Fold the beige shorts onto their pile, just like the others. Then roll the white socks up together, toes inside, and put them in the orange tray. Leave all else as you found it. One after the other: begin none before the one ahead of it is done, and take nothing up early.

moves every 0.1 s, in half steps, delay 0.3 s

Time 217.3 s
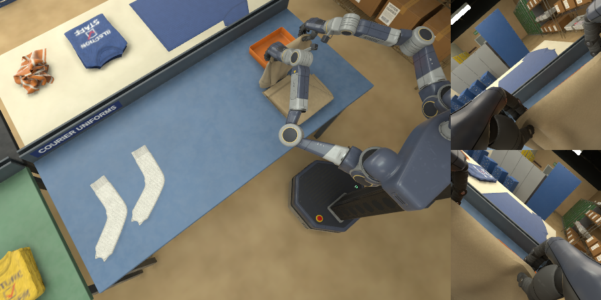C571 R596743478480597515430475567003t519545621i519564626m504561625r487556622l472557609e702710441 L558743448490597523550525417003t516457622i520438626m504440626r487445622l472445609e566729343

R525524471506500506500i500477491r500498500 L524524470506500503500
R526522469506500506500 L525524467507500505500e495530468
R526522469506500506500 L525524467507500505500e497530467
R526524469506500506500i502477492 L525524467507500505500e499530470
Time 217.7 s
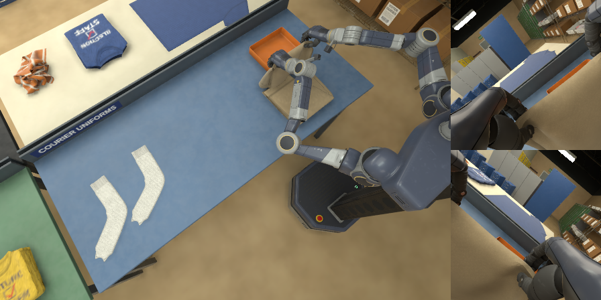C571 R601750473476595520432469566002t519545621i519564626m503560625r487556622l472557609e711713442 L563750443487595528549531418003t516457622i520438626m504439626r487445622l472445609e565739335

R528526469506500506500 L526524469506500503500
R527524470506500506500 L526524469506500503500
R526522469506500506500t500523488i499477491m501490496r500499499l501499500 L526524469507500505500
R525524467506500506500 L526524469507500505500
